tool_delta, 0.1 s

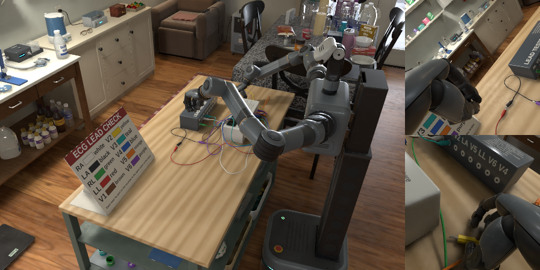R 220 1127 1948, 12 95 -29, -99 10 -7, 12, tips 18 26 108, 26 66 109, 6 43 75, -13 40 66. L -38 835 1414, -13 98 15, 65 20 -73, 0, tips 16 -41 122, 24 -52 125, 6 -51 125, -13 -51 121. Base. Camera 1129, 0 57 82, 100 0 0

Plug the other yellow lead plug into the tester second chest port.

R498501505500500500499t500500500i501500500m500500500r500500500 L500500500t501499500i500502499m500502499r500500500 B500500500
